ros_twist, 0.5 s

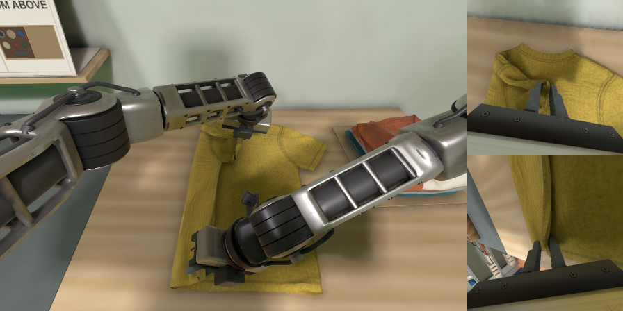R 245 62 826, 0 57 -82, 4 -82 -57, 18. L 592 -20 833, 42 12 -90, -4 -99 -15, 18. Base. Head 0 48. Camera 119 0 1267, 67 0 -74, 0 -100 0

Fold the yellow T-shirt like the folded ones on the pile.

right_twist: {linear: {x: 0.000, y: -0.038, z: 0.011}, angular: {x: -0.01, y: 0.01, z: 0.00}}
right_gripper: {position: 0.018}
left_twist: {linear: {x: -0.006, y: -0.026, z: 0.008}, angular: {x: 0.00, y: 0.00, z: -0.01}}
left_gripper: {position: 0.018}
cmd_vel: {linear: {x: 0.000, y: 0.000}, angular: {z: 0.000}}
head: {pan: 0.00, tilt: 0.00}
